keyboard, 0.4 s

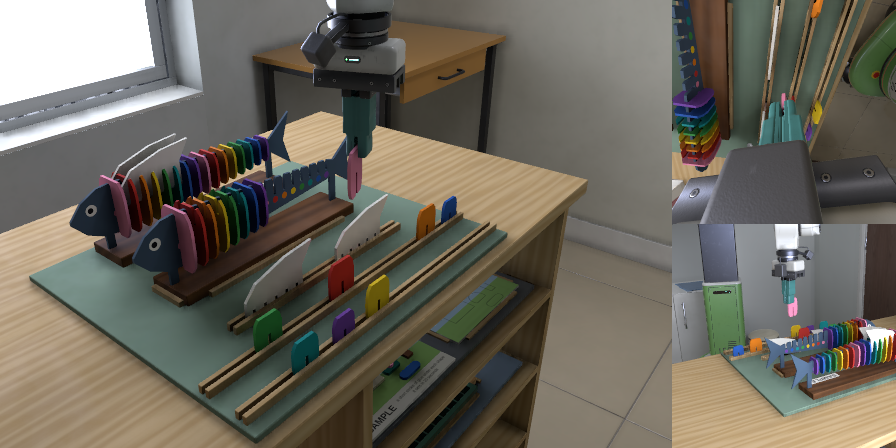R 23 276 712, 0 100 0, 94 0 -34, 3. Camera 1259, -1 48 88, 100 2 0

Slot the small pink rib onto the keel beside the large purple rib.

> a38 r4 w21 q16 x3
